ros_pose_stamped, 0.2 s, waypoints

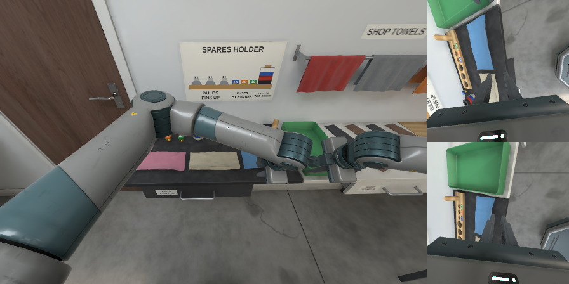R 530 -366 951, 50 0 -87, -87 0 -50, 18. L 525 -178 949, 50 0 -87, -87 -1 -50, 34. Base. Head 0 42. Camera 138 -4 1435, 74 0 -67, 0 -100 0
right_pose: {position: {x: 0.5296, y: -0.3662, z: 0.9507}, orientation: {x: -0.684, y: 0.681, z: -0.183, w: 0.185}}
right_gripper: {position: 0.0182}
left_pose: {position: {x: 0.5253, y: -0.1782, z: 0.9489}, orientation: {x: -0.688, y: 0.678, z: -0.183, w: 0.183}}
left_gripper: {position: 0.0343}
base: {forward: 0.0000, left: 0.0000, turn_left: 0.000}
head: {pan: 0.002, tilt: 0.734}

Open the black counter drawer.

right_pose: {position: {x: 0.5297, y: -0.3660, z: 0.9507}, orientation: {x: -0.685, y: 0.682, z: -0.182, w: 0.184}}
left_pose: {position: {x: 0.5191, y: -0.1541, z: 0.9429}, orientation: {x: -0.690, y: 0.680, z: -0.174, w: 0.176}}
left_gripper: {position: 0.0364}
base: {forward: 0.0001, left: 0.0000, turn_left: 0.000}
